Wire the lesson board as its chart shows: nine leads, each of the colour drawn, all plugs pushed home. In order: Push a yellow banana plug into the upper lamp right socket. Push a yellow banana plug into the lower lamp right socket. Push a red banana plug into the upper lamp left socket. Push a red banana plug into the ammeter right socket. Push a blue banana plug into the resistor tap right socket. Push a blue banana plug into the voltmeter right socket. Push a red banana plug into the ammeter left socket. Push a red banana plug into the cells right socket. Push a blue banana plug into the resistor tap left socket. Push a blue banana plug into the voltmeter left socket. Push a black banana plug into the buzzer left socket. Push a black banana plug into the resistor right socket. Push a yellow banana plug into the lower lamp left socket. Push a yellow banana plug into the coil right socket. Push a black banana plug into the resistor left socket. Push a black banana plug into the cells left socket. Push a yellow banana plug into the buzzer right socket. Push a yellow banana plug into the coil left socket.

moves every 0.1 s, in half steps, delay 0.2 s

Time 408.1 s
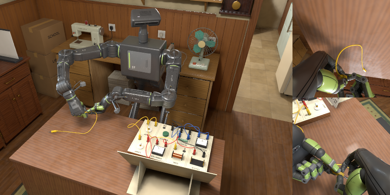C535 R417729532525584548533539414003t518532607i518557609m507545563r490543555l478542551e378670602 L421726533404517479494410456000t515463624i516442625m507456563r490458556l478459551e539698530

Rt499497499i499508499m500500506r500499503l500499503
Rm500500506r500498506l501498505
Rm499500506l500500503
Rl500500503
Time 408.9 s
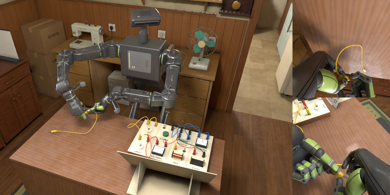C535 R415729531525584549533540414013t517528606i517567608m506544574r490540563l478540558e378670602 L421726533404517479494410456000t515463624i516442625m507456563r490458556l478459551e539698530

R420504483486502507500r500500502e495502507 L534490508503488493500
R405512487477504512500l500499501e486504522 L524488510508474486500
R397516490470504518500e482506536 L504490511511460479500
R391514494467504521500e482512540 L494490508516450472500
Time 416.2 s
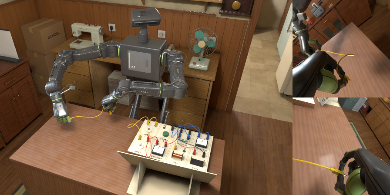C535 R396733519505599514542511410001t519535606i523556608m506545563r490543556l478542551e376673607 L461721530500600500595500469000t515463624i516442625m507456563r490458556l478459551e558678525

R608484488514504493500 L626498496501514498500
R610492489516504494500 L626500496501514498500
R610496489515506496500 L624502495503516499500
R608500488513506495500e540486443 L624500495503514499500
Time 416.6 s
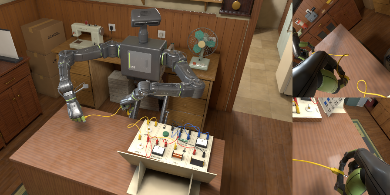C535 R420730517510596525539519410001t519535606i523556608m506545563r490543556l478542551e381670597 L488721529500600500591500459000t515463624i516442625m507456563r490458556l478459551e582679530

R607500490514506493500e545484441 L624500495501514498500
R607500490514506493500 L623500497501514498500
R609500491514504493500 L623502497500514500500
R607498490512504492500 L617510496500514500500
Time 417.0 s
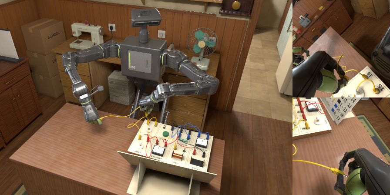C535 R444730514515592535536528411000t519535606i523556608m506545563r490543556l478542551e390668585 L515721528500600500587500450000t515463624i516442625m507456563r490458556l478459551e602679542

R604494491512506492500e559500449 L604522497501512498500
R600492491511506494500t504512494i499488492e562496453 L566546498501508498500
R592492490511506494500e563500455 L526566500e507508509
R575492493509504493500i500489493e555502465 L504562502
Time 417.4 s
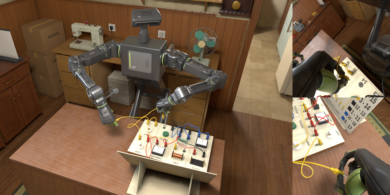C535 R468729512521588543534535413001t519535606i521556608m506545563r490543556l478542551e404668573 L536727527500600500582500443000t515463624i516442625m507456563r490458556l478459551e614679554

R556492496507502494500i502490494 L497542501
R530496500503502497500 L497522503
L498506504
hold
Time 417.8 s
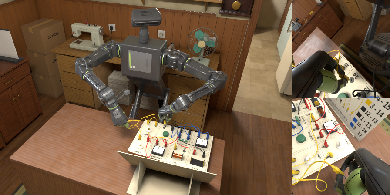C535 R481728511525584548533539414001t521535606i519556608m506545563r490543556l478542551e412668568 L537738527500600500582500443000t515463624i516442625m507456563r490458556l478459551e613681554

hold
hold
R499498502t500512494
hold
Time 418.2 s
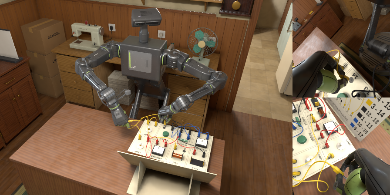C535 R481728511525584548533539414001t521535606i519556608m506545563r490543556l478542551e412668568 L537738527500600500582500443000t515463624i516442625m507456563r490458556l478459551e613681554

R495498502 L497496503
hold
R497498503
hold
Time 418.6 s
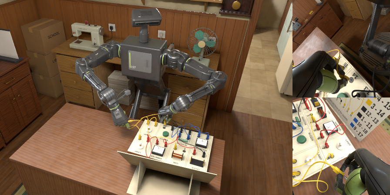C535 R481728511525584548533539414001t521535606i519556608m506545563r490543556l478542551e412669568 L537738527500600500582500443000t515463624i516442625m507456563r490458556l478459551e613681554

hold
L501506503501500503500
L501512503503500503500
L498512504503500503500
L497506503
